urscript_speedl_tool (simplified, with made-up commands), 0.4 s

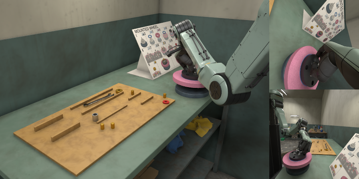R 269 390 1088, 49 87 2, -19 9 98, 0, tips 21 42 129, 25 68 131, 8 53 79, -14 50 71. Base. Camera 493, 0 41 91, 100 0 0

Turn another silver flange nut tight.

speedl(in_tool([-0.001, -0.005, 0.000, 0.47, 0.09, 0.83]), a=5)
rq_move(255)
set_thumb([0.001, 0.007, -0.007])
set_index([0.002, -0.005, -0.005])
set_middle([0.000, 0.000, 0.000])
set_ring([0.000, 0.000, 0.000])
set_base([0.000, 0.000, 0.000])
